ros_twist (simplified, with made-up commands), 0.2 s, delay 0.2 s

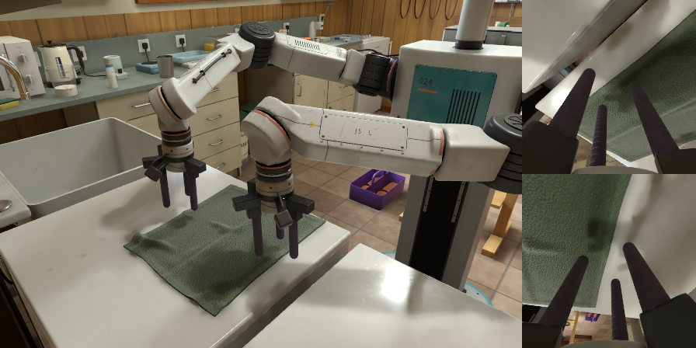R 711 -374 39, 1 -5 -100, 91 -41 3, 62. L 685 -89 40, -1 5 -100, 90 -44 -3, 61. Camera 1100 282 488, -63 -63 -46, -70 72 -2

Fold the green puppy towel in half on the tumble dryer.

right_twist: {linear: {x: -0.002, y: 0.002, z: -0.002}, angular: {x: 0.00, y: 0.00, z: 0.00}}
right_gripper: {position: 0.062}
left_twist: {linear: {x: 0.000, y: 0.000, z: 0.000}, angular: {x: 0.00, y: 0.00, z: 0.00}}
left_gripper: {position: 0.061}
